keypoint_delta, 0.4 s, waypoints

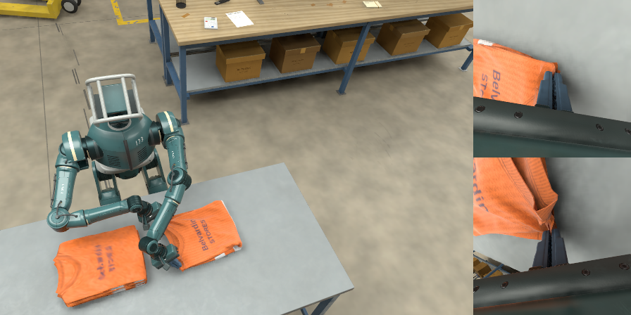R -210 1574 914, 50 85 15, -78 52 -35, 3. L -116 1575 694, 55 84 0, -79 51 -35, 3. Base. Camera 2407, 7 76 64, 100 -9 0

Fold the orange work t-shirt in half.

R494499500489507495496501498 L491500496498499498492505495
